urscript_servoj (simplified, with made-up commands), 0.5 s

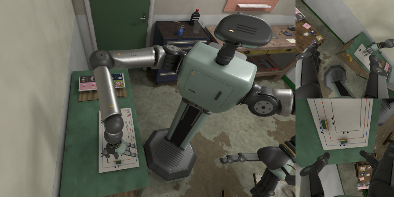R joints 102 41 -114 101 -71 7 17, 532 -227 985, 0 3 -100, -67 74 2, 78, tips 0 -49 145, 23 102 130, 0 47 147, -23 100 132. L joints 14 117 21 140 -47 21 -105, 447 228 1312, 57 -37 -73, -14 -92 36, 126, tips 0 76 145, 23 -74 147, 0 -74 147, -23 -74 147. Torso joints 814. Base. Camera 739 -5 1848, -56 -27 -78, -53 84 10
right: servoj([1.7799, 0.7111, -1.9823, 1.7567, -1.2477, 0.1186, 0.2995])
right: rq_move(97)
right: set_thumb([0.000, -0.049, 0.145])
right: set_index([0.023, 0.102, 0.130])
right: set_middle([0.000, 0.047, 0.147])
right: set_ring([-0.023, 0.100, 0.132])
left: servoj([0.2507, 2.0438, 0.3728, 2.4474, -0.8204, 0.3639, -1.8306])
left: rq_move(0)
left: set_thumb([0.000, 0.076, 0.145])
left: set_index([0.023, -0.074, 0.147])
left: set_middle([0.000, -0.074, 0.147])
left: set_ring([-0.023, -0.074, 0.147])
set_torso([0.814])
set_base([0.000, 0.000, 0.0000])

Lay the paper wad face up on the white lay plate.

right: servoj([1.8104, 0.7089, -1.9903, 1.7626, -1.2582, 0.1457, 0.3054])
right: rq_move(13)
right: set_thumb([0.000, -0.069, 0.145])
right: set_middle([0.000, 0.069, 0.147])
right: set_ring([-0.023, 0.103, 0.128])
left: servoj([0.2502, 2.0419, 0.3708, 2.4490, -0.8207, 0.3614, -1.8315])
set_base([0.000, 0.000, 0.0002])
